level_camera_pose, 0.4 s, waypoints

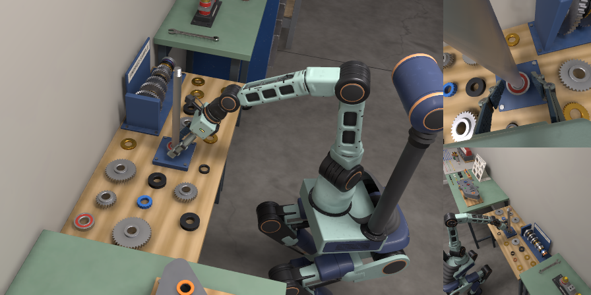R -51 1083 1166, -57 81 10, 16 0 99, 72. Base. Camera 1136, 6 68 73, 100 -9 0
R487771542443581510516500599072 B500500500

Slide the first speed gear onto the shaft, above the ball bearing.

R492765539442581509516500599111
